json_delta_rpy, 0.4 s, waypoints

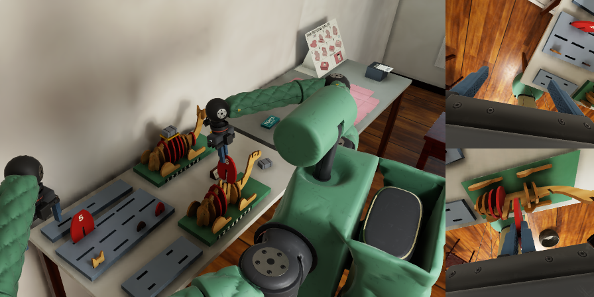R 509 -382 264, -20 4 -98, -18 -98 -1, 7. L 718 307 383, 0 0 -100, 0 -100 0, 110. Base. Camera -80 812 1296, 36 -72 -59, -88 -47 4

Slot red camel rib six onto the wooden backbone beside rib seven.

{"right": {"position": {"x": 0.8, "y": -1.4, "z": -13.2}, "rotation": {"roll": -0.1, "pitch": 0.5, "yaw": 0.0}, "grip": 0.00}, "left": {"position": {"x": 0.2, "y": -0.1, "z": -0.1}}}
